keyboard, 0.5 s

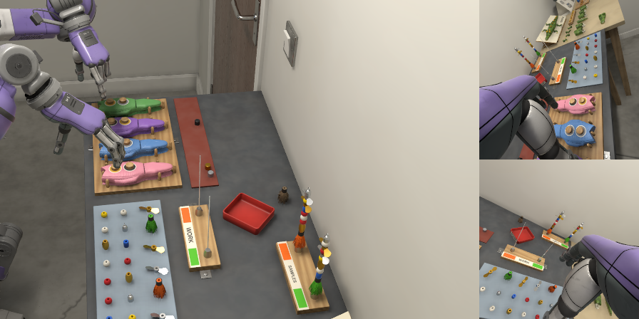R -245 786 929, 0 100 0, 100 0 -7, 96, tips 15 -12 123, 21 106 124, 4 106 125, -13 107 122. L -314 882 1296, 0 100 0, -69 -1 72, 55, tips 15 1 125, 15 -94 125, 6 -43 74, -10 -40 66. Base. Camera 1088, 4 65 76, 100 -6 0

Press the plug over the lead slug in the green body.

esc
